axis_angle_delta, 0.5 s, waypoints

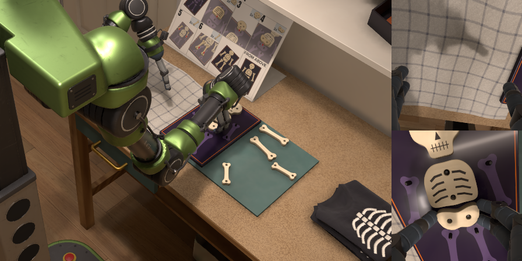R 593 -90 839, 0 0 -100, -15 -99 0, 52, tips 0 -34 145, 12 35 146, -12 34 146. L 540 139 913, -1 0 -100, 9 -100 0, 126, tips 0 75 145, 12 -74 147, -12 -74 147. Base. Camera -484 -903 2248, 53 43 -73, 69 -72 7

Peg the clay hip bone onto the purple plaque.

right position: 0.0 -0.1 0.1; gripper: 5.7; thumb: 0.0 -0.3 0.0; index: 0.0 0.3 0.0; middle: 0.0 0.3 0.0
left position: 0.0 0.0 0.0
base: 0.0 0.0 0.0
